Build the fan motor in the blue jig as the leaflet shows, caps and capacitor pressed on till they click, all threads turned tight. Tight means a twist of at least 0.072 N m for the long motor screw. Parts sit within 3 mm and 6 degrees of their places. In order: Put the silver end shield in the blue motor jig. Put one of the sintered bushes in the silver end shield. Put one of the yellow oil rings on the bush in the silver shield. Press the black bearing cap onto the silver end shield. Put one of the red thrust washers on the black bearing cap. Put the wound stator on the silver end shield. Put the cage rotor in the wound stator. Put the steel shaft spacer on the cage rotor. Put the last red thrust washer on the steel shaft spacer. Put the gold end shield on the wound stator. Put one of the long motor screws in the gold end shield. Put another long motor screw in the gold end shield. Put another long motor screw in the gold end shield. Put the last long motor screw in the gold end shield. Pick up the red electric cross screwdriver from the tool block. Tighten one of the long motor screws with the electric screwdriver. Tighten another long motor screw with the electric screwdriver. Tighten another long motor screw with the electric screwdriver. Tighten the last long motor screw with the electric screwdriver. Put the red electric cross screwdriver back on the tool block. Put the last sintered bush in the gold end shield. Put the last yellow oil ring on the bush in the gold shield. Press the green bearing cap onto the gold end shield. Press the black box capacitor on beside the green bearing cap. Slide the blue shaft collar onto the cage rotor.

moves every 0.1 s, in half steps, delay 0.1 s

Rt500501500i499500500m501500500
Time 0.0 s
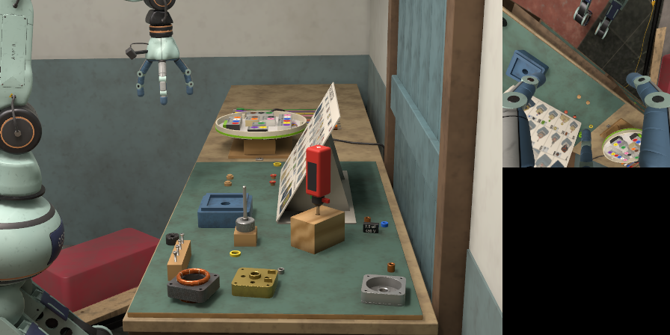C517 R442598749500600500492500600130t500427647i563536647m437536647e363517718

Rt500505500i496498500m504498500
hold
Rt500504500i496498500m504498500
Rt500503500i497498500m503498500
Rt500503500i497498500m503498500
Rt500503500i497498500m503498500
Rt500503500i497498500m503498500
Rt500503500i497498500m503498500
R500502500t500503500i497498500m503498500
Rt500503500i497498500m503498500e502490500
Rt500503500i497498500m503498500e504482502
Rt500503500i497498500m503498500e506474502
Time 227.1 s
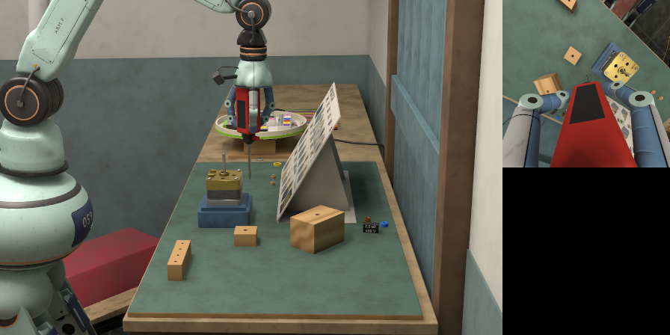C517 R505604675496600501496499600038t500473644i533512646m489515644e429511683

R590516451
R588518453
R584522453500498498500
R580524457
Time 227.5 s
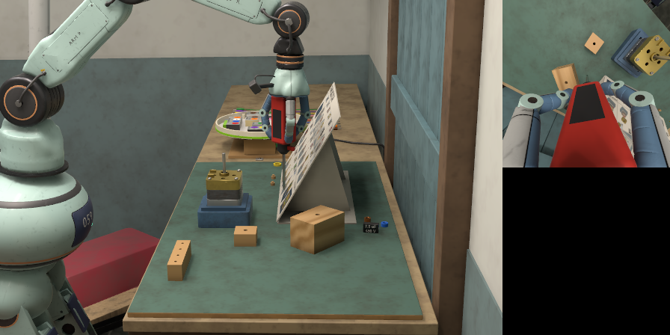C517 R524608665495600500495500600038t500473644i533512646m489515644e445528677

R565524463
R548524474
R527522486i446475455m536472458
R510518495
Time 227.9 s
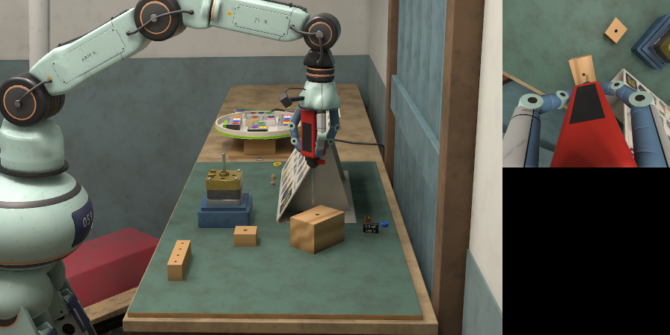C517 R537613658496600500494499600038t500473644i533512646m489515644e455544673

R502508498
hold
hold
hold
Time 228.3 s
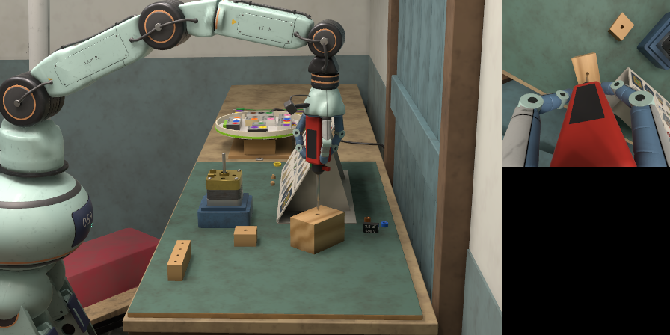C517 R538615657496600500494500600038t500473644i533511646m489516644e455544673

hold
R498500502
R498504502500502500500
R498506500
R498506500500502500500
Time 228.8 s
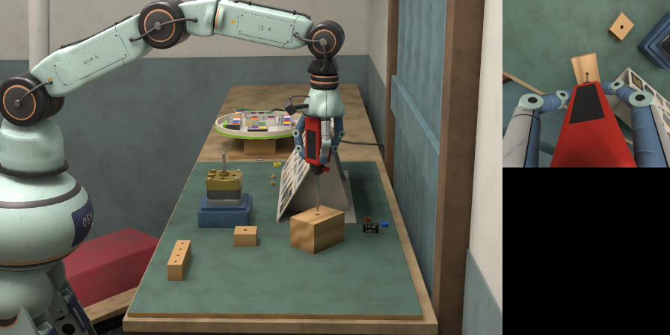C517 R538616657496600500495500600038t500473644i533511646m489516644e455544673

R498506500500502500500
R500508500
R500508500
R500506500
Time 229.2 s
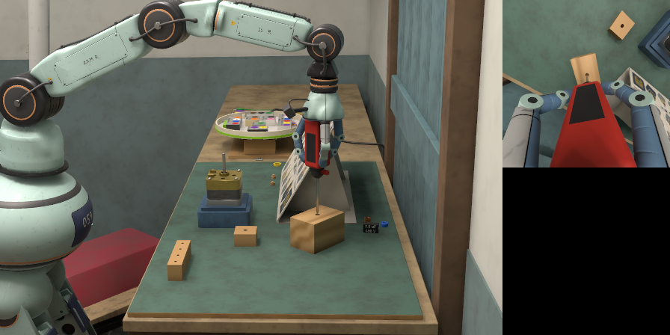C517 R538618657496600500496500600038t500473644i533511646m489516644e455544673

R498506500
R500506500i446474455m536472459
R500504500
hold
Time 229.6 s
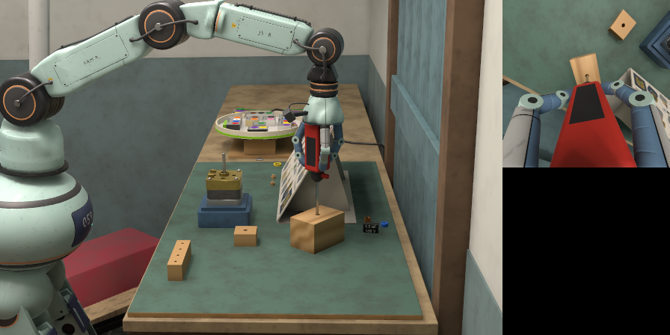C517 R538620657496600500496500600038t500473644i533511646m489516644e455545673

hold
hold
R500508500
R500522500
R500538500
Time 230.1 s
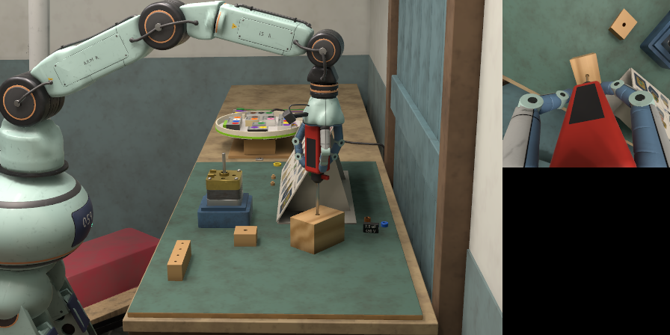C517 R538622657496600500496500600038t500473644i534511646m489516644e456545673

R500546498
R498542498500502500500
R498530500
R498520500
